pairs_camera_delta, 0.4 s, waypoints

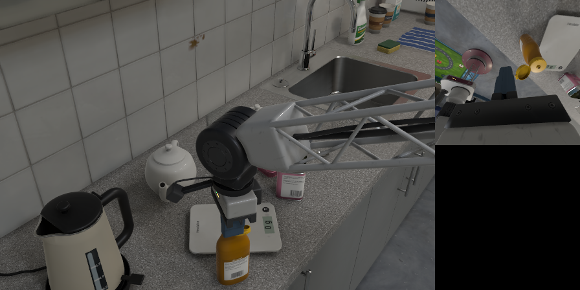R 27 152 816, 1 83 56, -29 -53 80, 0. Camera 802, -1 -83 -56

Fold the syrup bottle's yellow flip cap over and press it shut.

position x=+36 y=+8 z=-2 rotation rx=+0.0 ry=-4.3 rz=-2.8 grip=+1
